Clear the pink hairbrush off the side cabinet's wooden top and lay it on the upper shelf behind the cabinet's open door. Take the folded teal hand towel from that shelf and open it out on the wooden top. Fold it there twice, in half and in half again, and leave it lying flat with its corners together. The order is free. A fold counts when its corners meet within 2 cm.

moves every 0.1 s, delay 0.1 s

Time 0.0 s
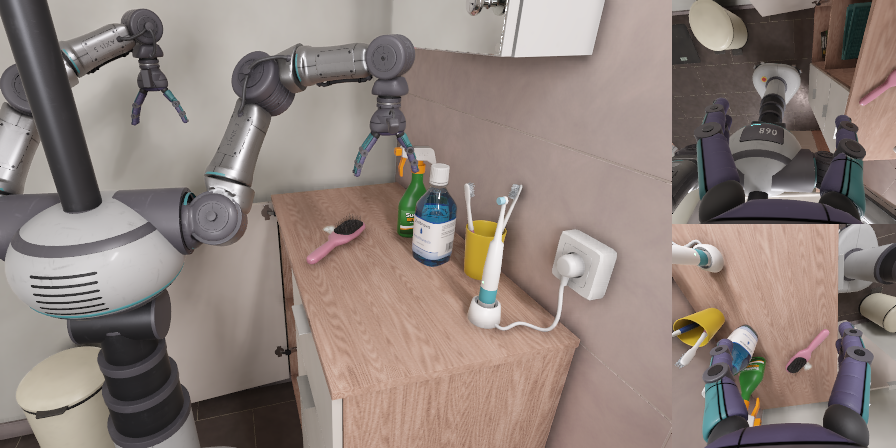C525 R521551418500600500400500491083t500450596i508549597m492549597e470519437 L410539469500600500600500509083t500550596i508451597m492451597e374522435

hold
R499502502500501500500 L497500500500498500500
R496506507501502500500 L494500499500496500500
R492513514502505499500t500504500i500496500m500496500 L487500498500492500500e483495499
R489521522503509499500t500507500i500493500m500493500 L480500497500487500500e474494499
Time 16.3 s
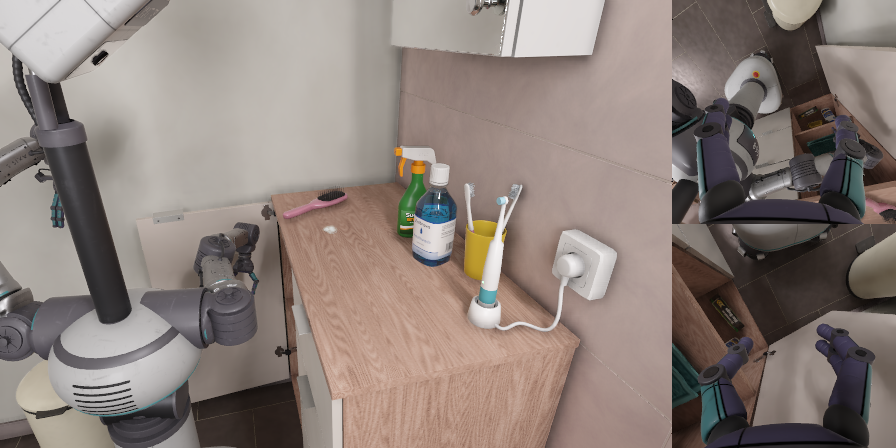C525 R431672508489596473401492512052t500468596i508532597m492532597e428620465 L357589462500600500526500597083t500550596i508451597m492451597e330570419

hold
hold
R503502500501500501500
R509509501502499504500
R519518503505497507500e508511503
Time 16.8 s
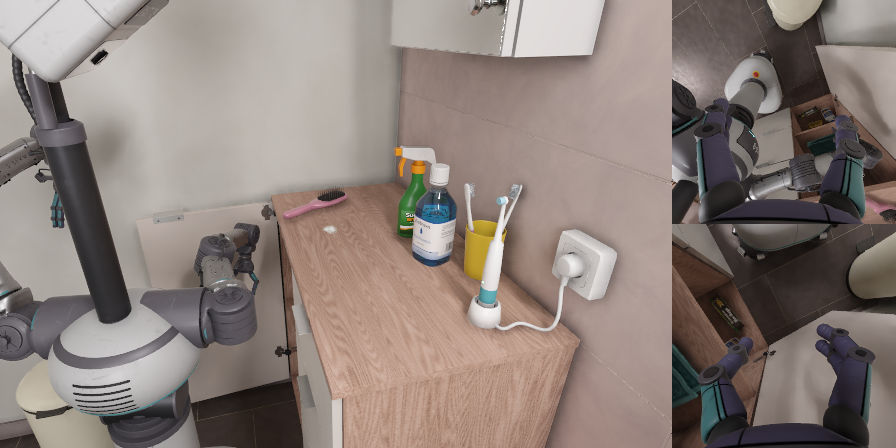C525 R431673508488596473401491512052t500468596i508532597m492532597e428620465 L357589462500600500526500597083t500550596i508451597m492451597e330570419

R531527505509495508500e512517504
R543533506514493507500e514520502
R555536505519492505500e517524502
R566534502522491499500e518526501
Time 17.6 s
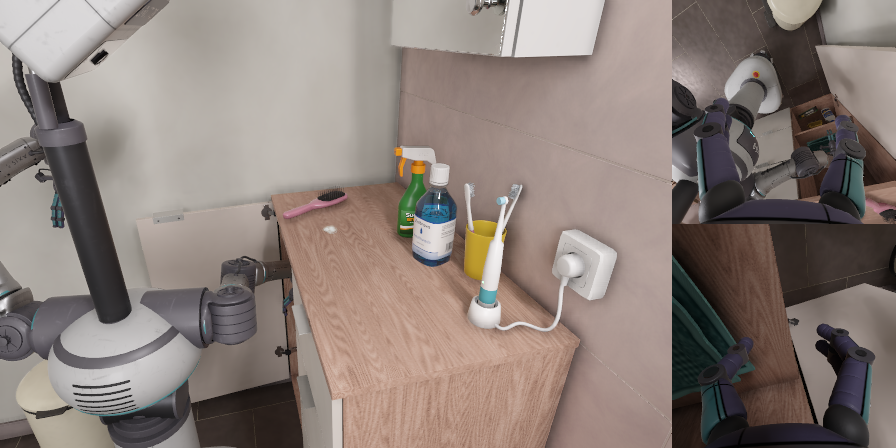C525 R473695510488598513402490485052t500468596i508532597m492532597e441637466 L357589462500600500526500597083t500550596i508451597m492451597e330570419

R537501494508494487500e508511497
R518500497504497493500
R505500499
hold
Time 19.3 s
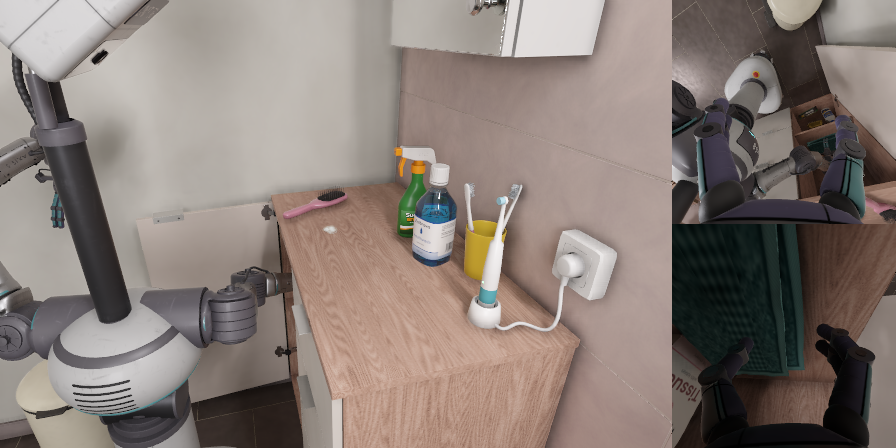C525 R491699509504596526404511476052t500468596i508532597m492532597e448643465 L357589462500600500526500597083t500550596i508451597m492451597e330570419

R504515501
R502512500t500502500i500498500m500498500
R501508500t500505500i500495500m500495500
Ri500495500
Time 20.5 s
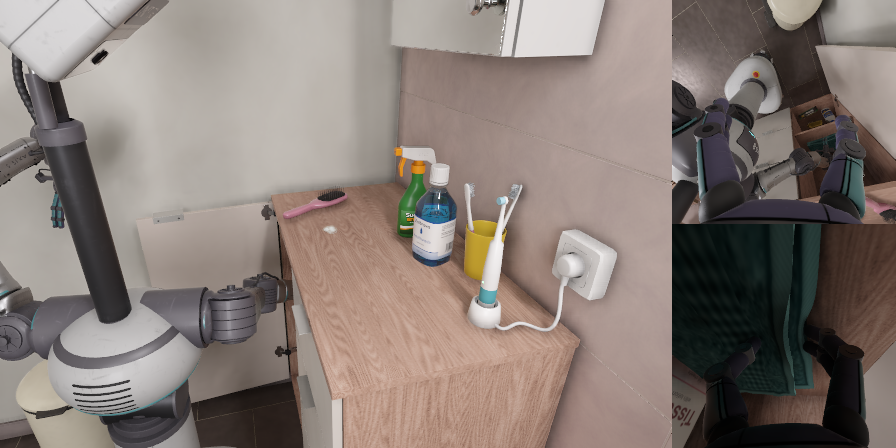C525 R494705509504597526404510476034t500475596i508521597m492520597e453645464 L357589462500600500526500597083t500550596i508451597m492451597e330570419

R501500500t500506500i500495500m500495500
R501500500t500506499i500495500m500495500
Rt500506499i500495500m500495500
R500499500t500506499i500495500m500495500
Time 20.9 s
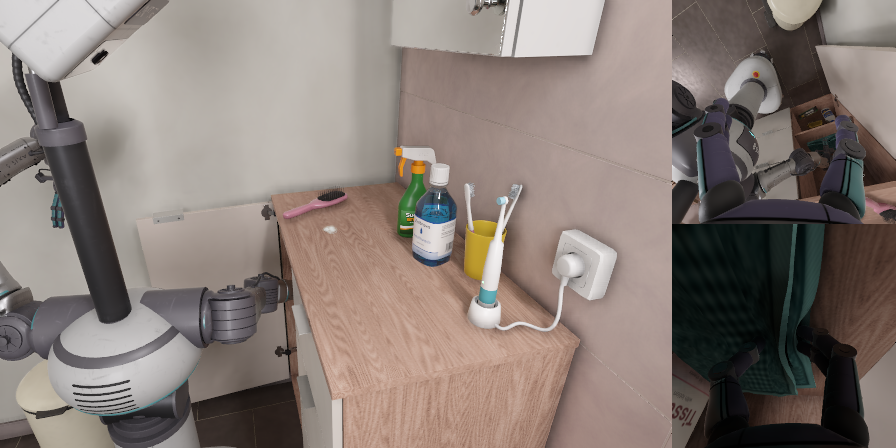C525 R494705509504596526404510476024t500479597i508516597m492515597e453645464 L357589462500600500526500597083t500550596i508451597m492451597e330570419

R498493499t500506500i500495500m500495500
R496487499i500495500m500495500
R494480499t500505500i500495500m500494500
R493475498t500505500i500494500m500494500
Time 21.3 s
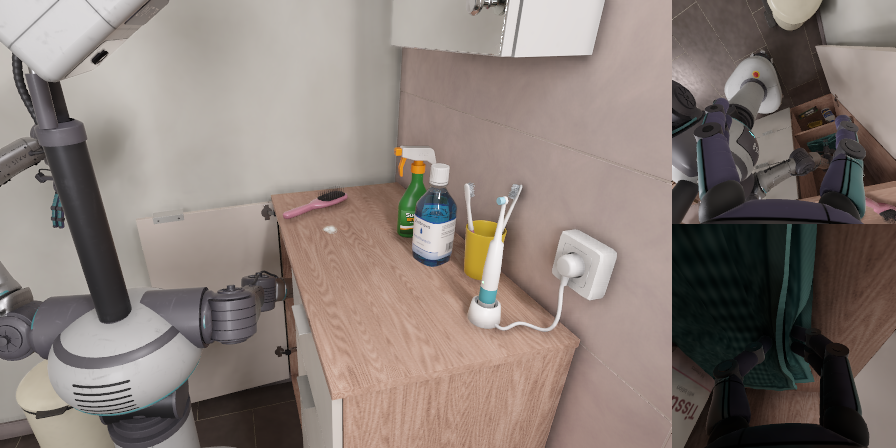C525 R493703509503596526404510476013t500485596i508510597m492509597e451644464 L357589462500600500526500597083t500550596i508451597m492451597e330570419

R493477498t500506500i500494500m500494500
R495482499t500506500i500494500m500494500
R497490499t500507499i500493499m500493499
Rt500509499i500492499m500492499
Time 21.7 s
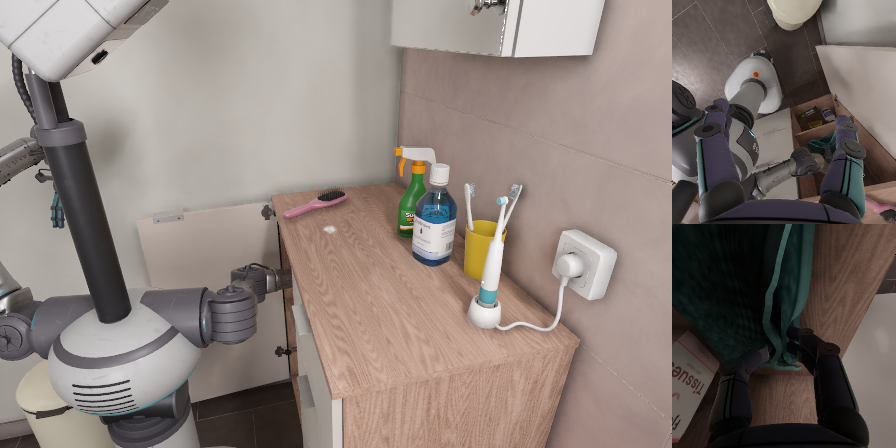C525 R491694509503596526404510476006t500488597i508506598m492505598e445640466 L357589462500600500526500597083t500550596i508451597m492451597e330570419

R500500500t500511495i500492496m500491496
Rt500526485i500480489m500480488
Rt500536471i500471479m500471478
Rt500537466i500469475m500470475
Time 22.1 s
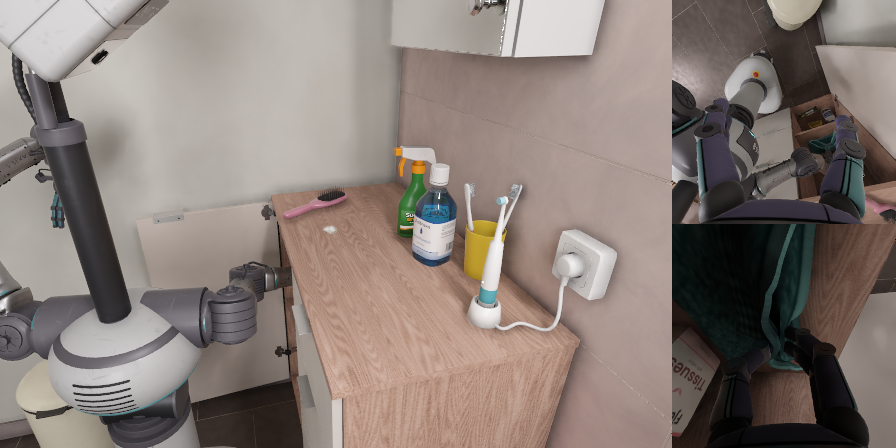C525 R491693509503597526404510476002t500490598i508503598m492502598e445639466 L357589462500600500526500597083t500550596i508451597m492451597e330570419

Rm500470475
Ri500470476
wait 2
R495498499500501500500
R490496497500503501500
R481493494500505502500
R474492492500506502500e472498495
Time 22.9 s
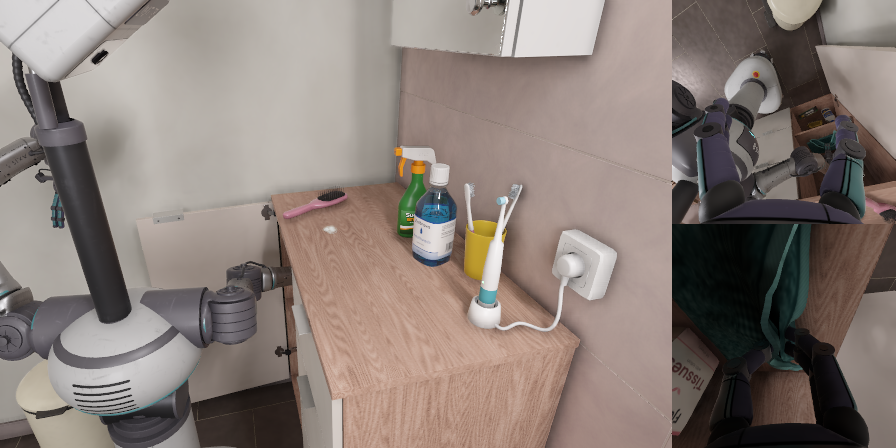C525 R489692508503597526403509477001t500490597i508503598m492502598e443639466 L357589462500600500526500597083t500550596i508451597m492451597e330570419

R475492493500506502500
R481494495500505502500
R485495496500504502500
R486495495501504501500
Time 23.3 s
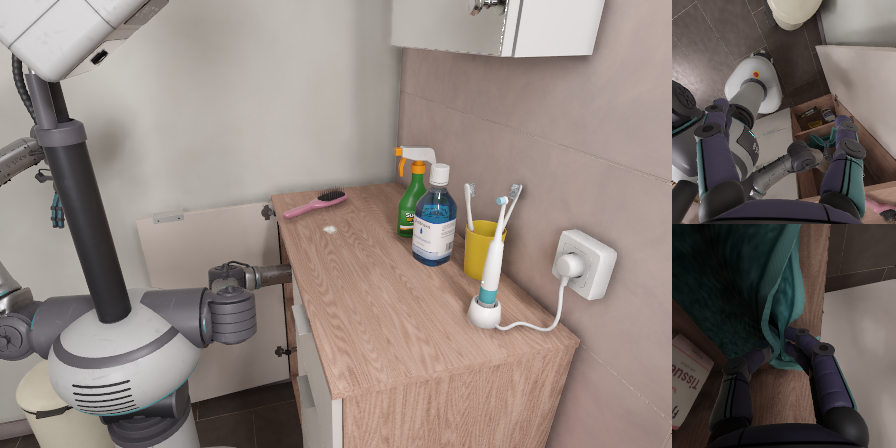C525 R479689505503597526401507485001t500490597i508503598m492502598e432637464 L357589462500600500526500597083t500550596i508451597m492451597e330570419

R488495495501505501500e489468504
R480493494500506502500e492437508
R465490492500507503500e495427503
R458487489499507504500e495435494
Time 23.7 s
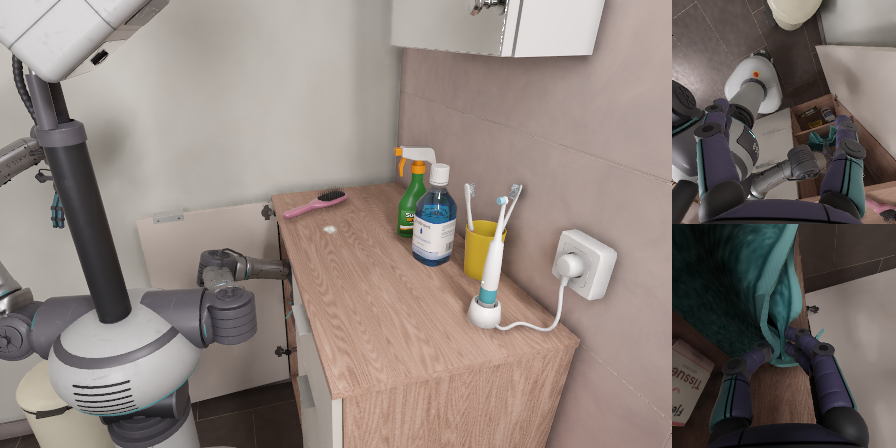C525 R473687503503596526400505493001t500490597i508503598m492502598e428624465 L357589462500600500526500597083t500550596i508451597m492451597e330570419

R458483487498507504500e496447489
R461479487495506504500e497455486
R465476486493503504500e498461484
R468473486491501505500e499465483
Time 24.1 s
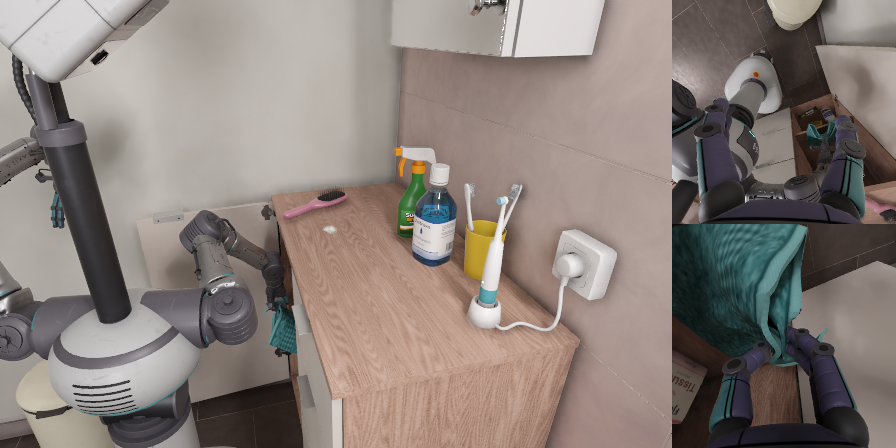C525 R455680498500597523400499503001t500490597i508503598m492502598e426600461 L357589462500600500526500597083t500550596i508451597m492451597e330570419

R470470485490500505500e499469482
R473471486490500504500e499473482
R476475487490499503500e499479484
R481480490492499503500e500485488
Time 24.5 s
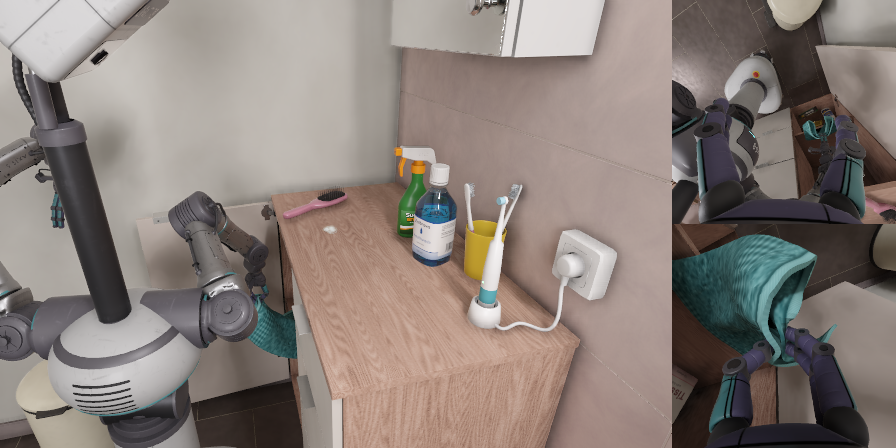C525 R442668492494599510400493504001t500490597i508503598m492502598e425587453 L357589462500600500526500597083t500550596i508451597m492451597e330570419

R488486493495500502500e500491492
R494493496497500501500e500495496
hold
R499499500
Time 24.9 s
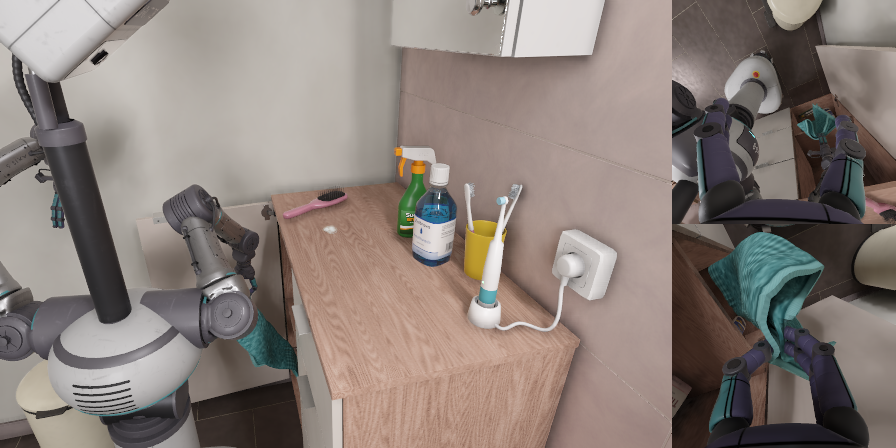C525 R437662488491600501400491504001t500490597i508503598m492502598e425582450 L357589462500600500526500597083t500550596i508451597m492451597e330570419

hold
hold
hold
R500499500 L500499500
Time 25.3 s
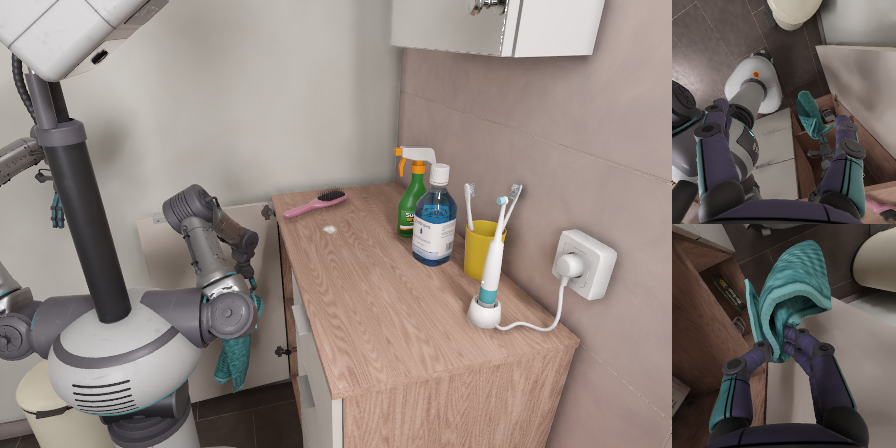C525 R436662488491600501400491503001t500490597i508503598m492502598e425582450 L357589462500600500526500597083t500550596i508451597m492451597e330569419

R500496500 L500496500
R500492500e501492500 L500492499e500492500
R501487500e501486501 L500487499e499486500
R501483500e501482501 L500483500e499482500
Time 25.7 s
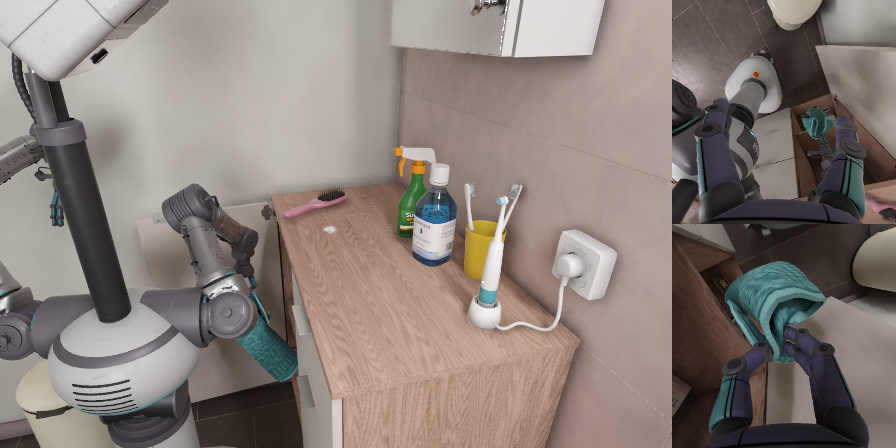C525 R436661488491600501400491503001t500490597i508503598m492502598e425581449 L357588462500600500526500597083t500550596i508451597m492451597e330568419

R500479499e500480499 L500479500e501480501
R500475499e499477497 L500475500e502478501
R500474500e499477498 L500474500e502478501
R500476500e499478499 L501476500e502478500
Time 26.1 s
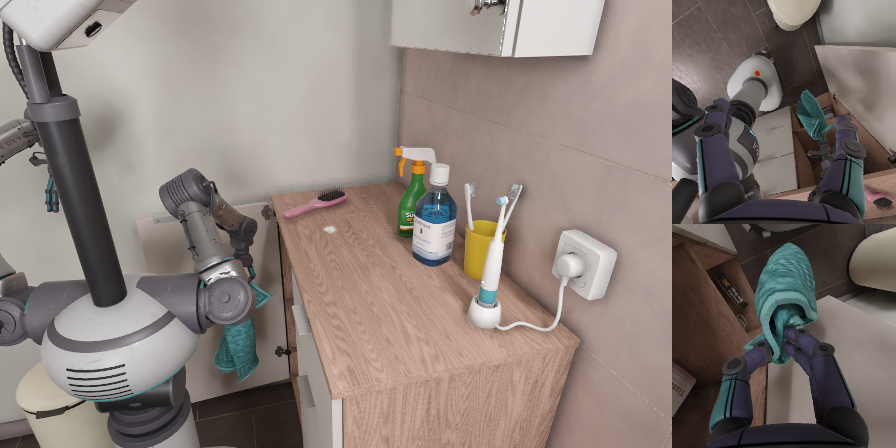C525 R436652488491600501400491503001t500490597i508503598m492502598e425572449 L357579462500600500526500597083t500550596i508451597m492451597e330560419

R500478500e500479499 L501478500e501479500
R500479500e500479499 L500479499e500480500
R500480500e500480500 L500480500e499480500
R500479500e500479500 L500479500e500479500
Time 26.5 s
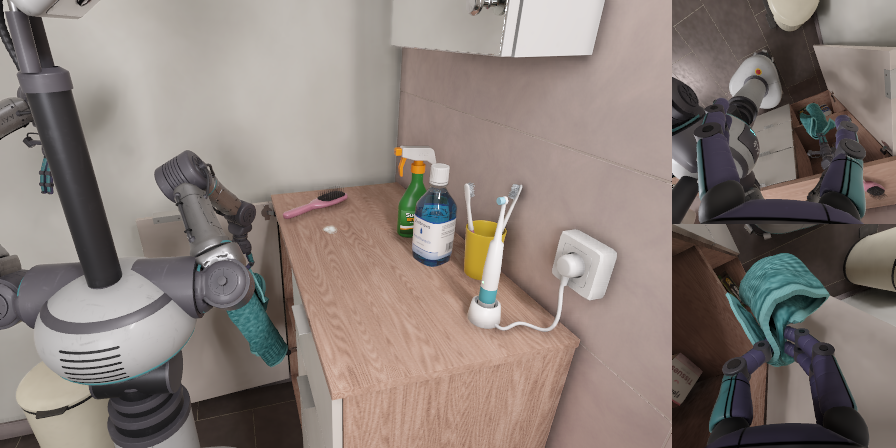C525 R436642488491600501400491503001t500490597i508503598m492502598e425563449 L357569462500600500526500597083t500550596i508451597m492451597e331551420

R500479500e500479500 L500480500e500479500
R500478500e500479499 L500479499e500479500
R500479500e499479500 L500479499e500479500
R500480500e500479500 L500480500e499479500
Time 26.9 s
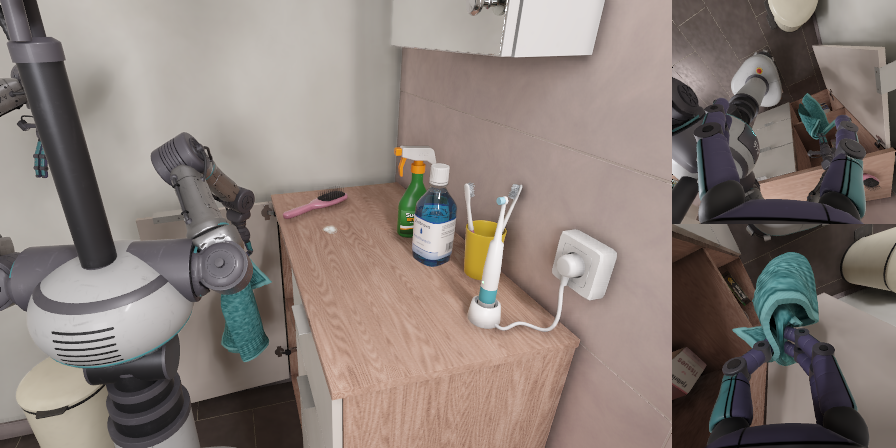C525 R436633488491600501400491503001t500490597i508503598m492502598e425554449 L357560462500600500526500597083t500550596i508451597m492451597e331542420

R500479500e500479500 L500479500e500479500
R500479499e500479500 L500479500e500479500
R500478499e500479499 L500478500e500479500
R500479500e500479500 L500480500e500479500
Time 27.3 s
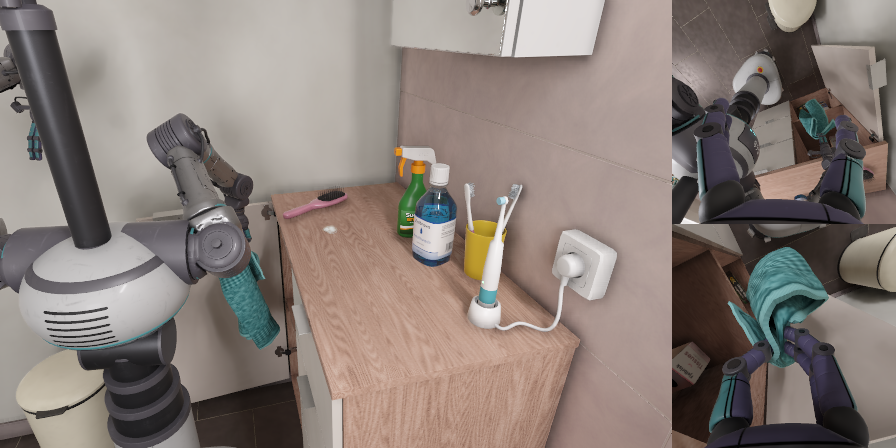C525 R436624488491600501400491503001t500490597i508503598m492502598e425545449 L357551462500600500526500597083t500550596i508451597m492451597e331533419

R500479500e500479500 L500479500e500479500
R500479500e500479500 L500479500e500479500
R500479500e500479500 L500479499e500479500
R500480500e500480500 L500480499e499480500
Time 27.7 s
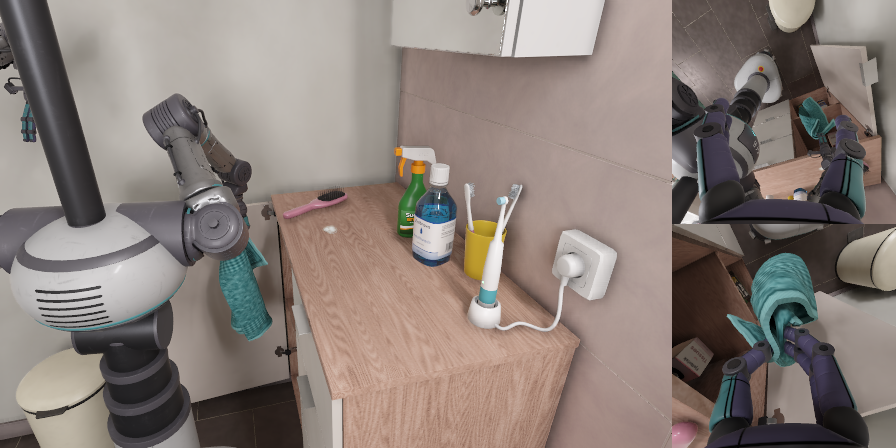C525 R436615488491600501400491503001t500490597i508503598m492502598e425536449 L357542462500600500526500597083t500550596i508451597m492451597e331524420

R500479500e500479500 L500479500e500480500
R500479500e500479500 L500479500e500479500
R500479500e500479500 L500479500e500479500
R500479499e499479500 L500479500e500479500
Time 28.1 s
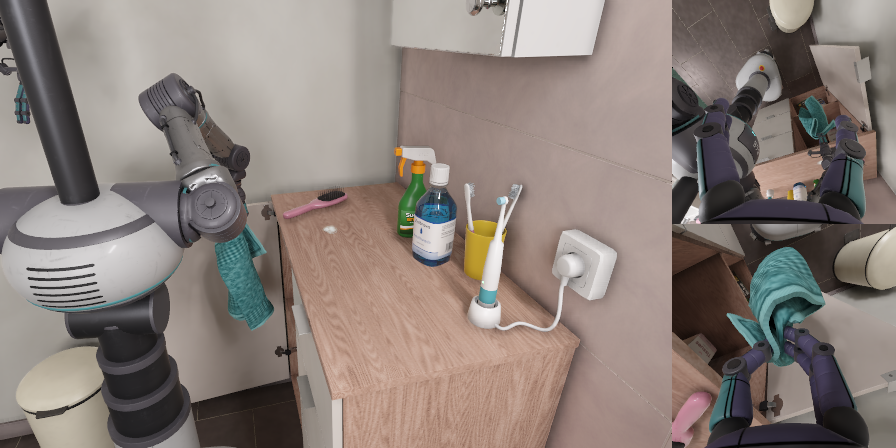C525 R436607488491600501400491503001t500490597i508503598m492502598e425527449 L357534462500600500526500597083t500550596i508451597m492451597e331515419

R500480499e500479500 L500480500e499479500
R501482500e501480502 L500483499e498480500
R501487500e501484503 L500487499e497483500
R500491500e500490501 L500492500e499489500
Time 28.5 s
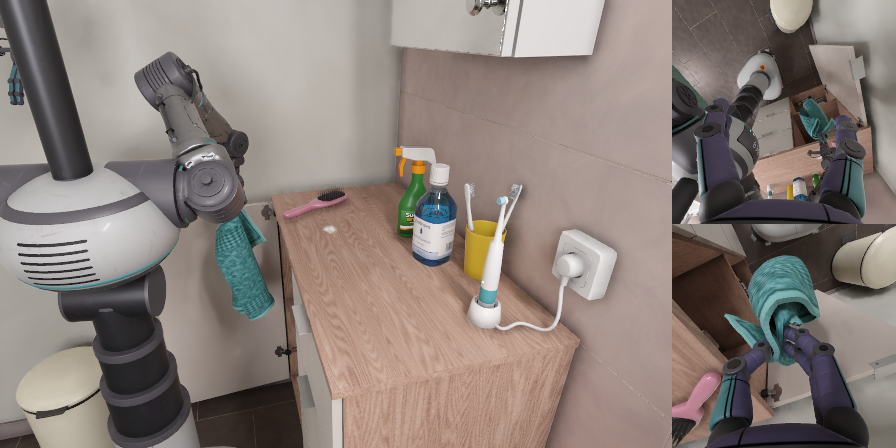C525 R436599488491600501400491503001t500490597i508503598m492502598e425519449 L357525462500600500526500597083t500550596i508451597m492451597e330507419

L500496500e500496500
hold
hold
hold
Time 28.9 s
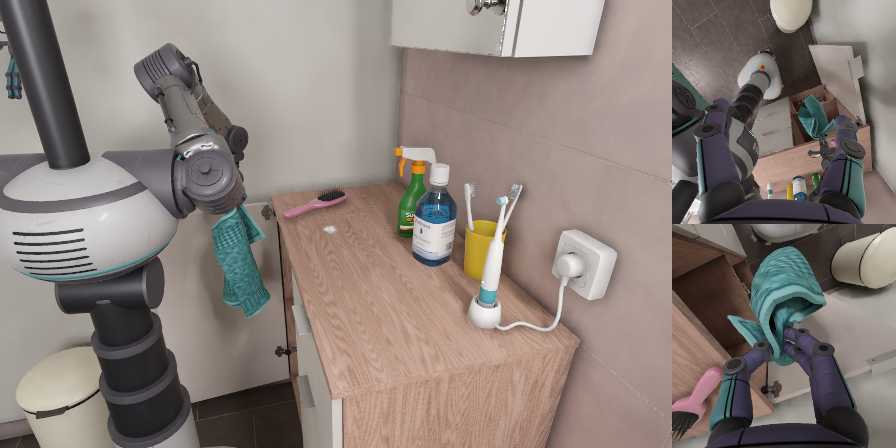C525 R436597488491600501400491503001t500490597i508503598m492502598e425516450 L357523462500600500526500597083t500550596i508451597m492451597e330504419

hold
hold
hold
hold
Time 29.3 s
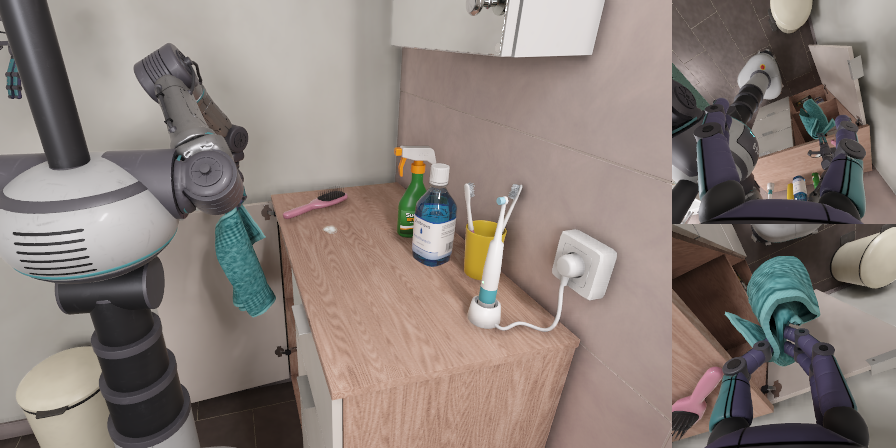C525 R436596488491600501400491503001t500490597i508503598m492502598e425516450 L357523462500600500526500597083t500550596i508451597m492451597e330504419

hold
hold
hold
hold
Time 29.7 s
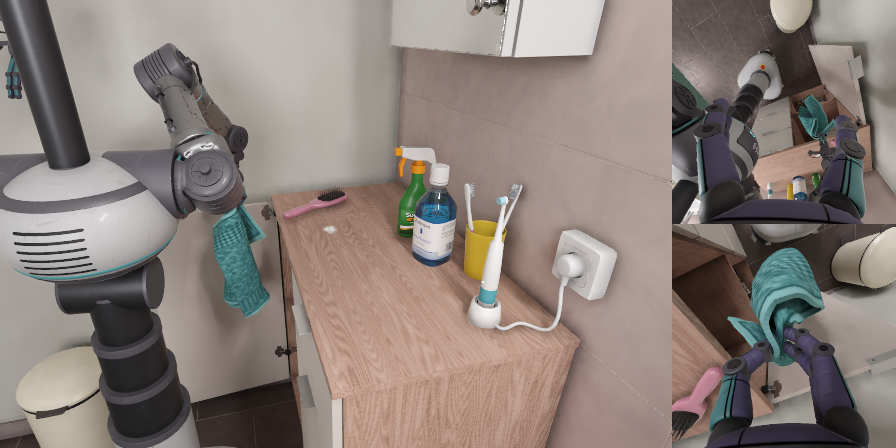C525 R436596488491600501400491503001t500490597i508503598m492502598e425516450 L357523462500600500526500597083t500550596i508451597m492451597e330504419

hold
hold
hold
hold
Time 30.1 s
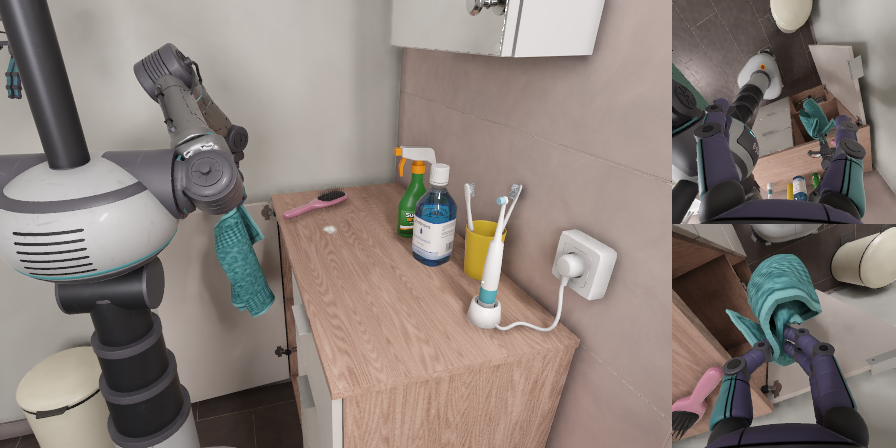C525 R436596488491600501400491503001t500490597i508503598m492502598e425516450 L357523462500600500526500597083t500550596i508451597m492451597e330504419

hold
hold
hold
hold
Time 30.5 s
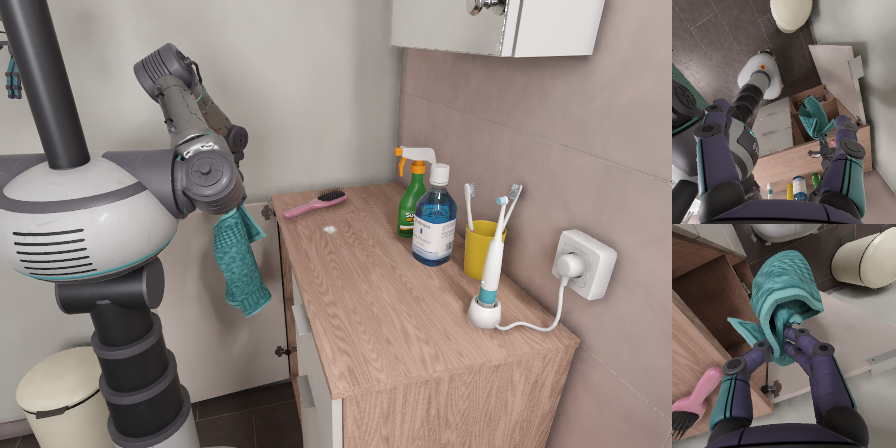C525 R436596488491600501400491503001t500490597i508503598m492502598e425516450 L357523462500600500526500597083t500550596i508451597m492451597e330504419

hold
hold
hold
hold
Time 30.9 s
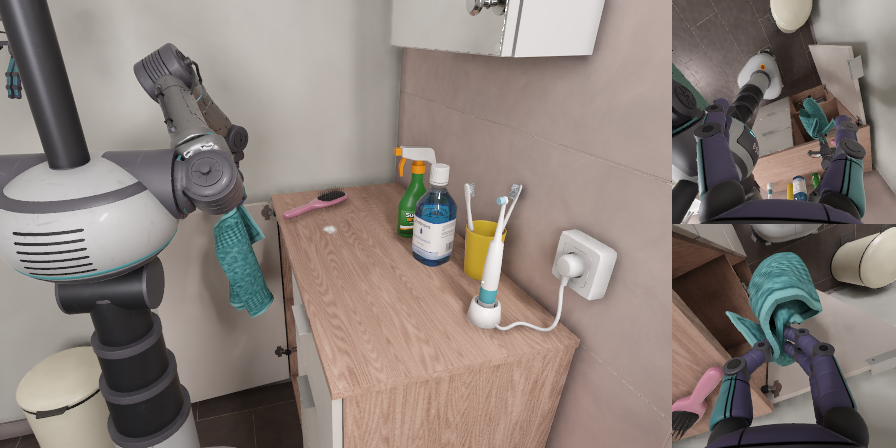C525 R436596488491600501400491503001t500490597i508503598m492502598e425516450 L357523462500600500526500597083t500550596i508451597m492451597e330504419

hold
hold
hold
hold
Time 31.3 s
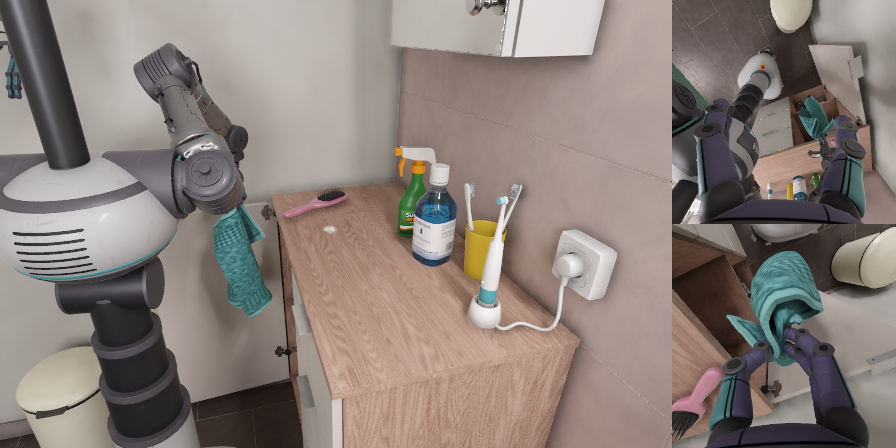C525 R436596488491600501400491503001t500490597i508503598m492502598e425516450 L357523462500600500526500597083t500550596i508451597m492451597e330504419

hold
hold
hold
hold
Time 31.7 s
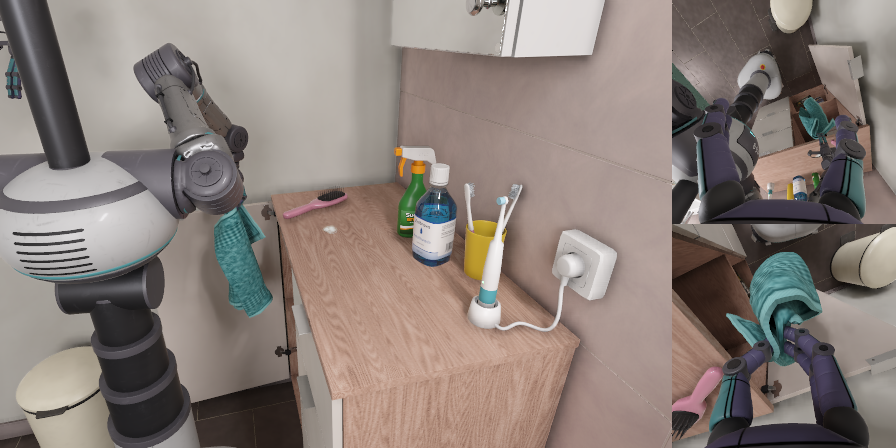C525 R436596488491600501400491503001t500490597i508503598m492502598e425516450 L357523462500600500526500597083t500550596i508451597m492451597e330504419

hold
hold
hold
hold
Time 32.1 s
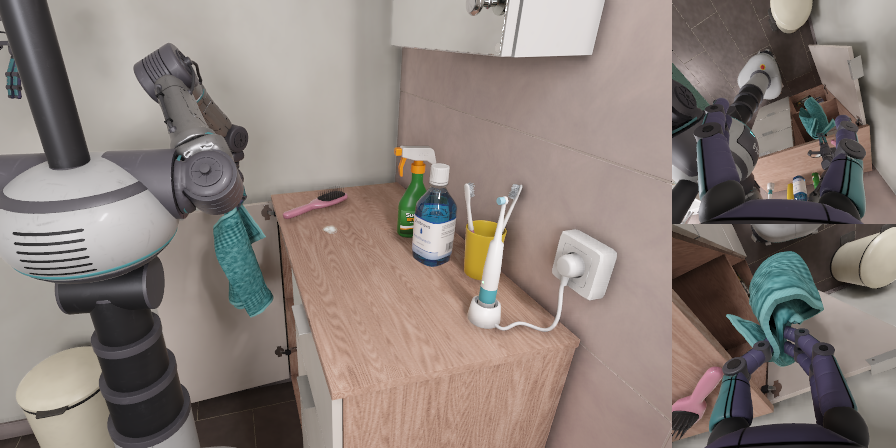C525 R436596488491600501400491503001t500490597i508503598m492502598e425516450 L357523462500600500526500597083t500550596i508451597m492451597e330504419

hold
hold
hold
hold
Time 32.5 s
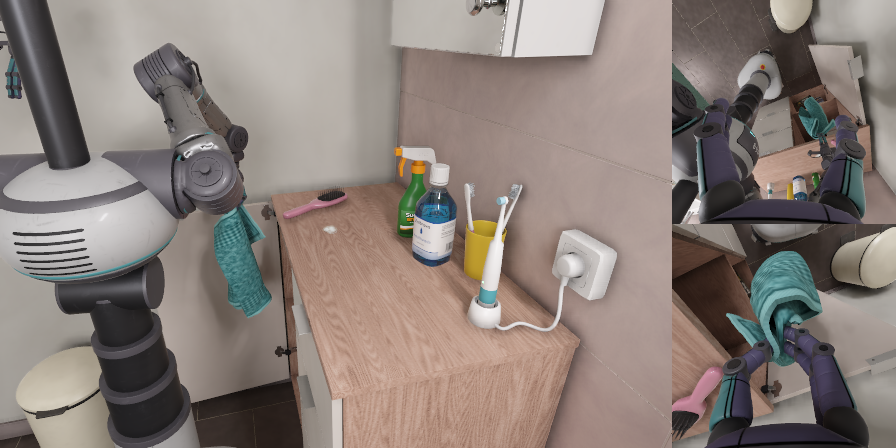C525 R436596488491600501400491503001t500490597i508503598m492502598e425516450 L357523462500600500526500597083t500550596i508451597m492451597e330504419

hold
R503495499500501499500
R506490497499501498500
R510481495497500496500e502490491
